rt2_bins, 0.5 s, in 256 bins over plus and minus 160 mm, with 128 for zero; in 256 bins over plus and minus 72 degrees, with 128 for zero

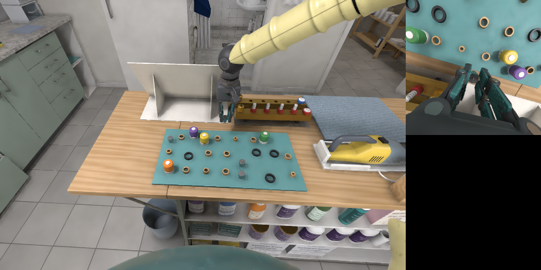R 736 -119 111, 0 0 -100, 8 100 0, 19. Base. Camera 131 -4 622, 70 -3 -72, -4 -100 0

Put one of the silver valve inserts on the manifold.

0 164 50 168 128 128 128 255 128 128 128
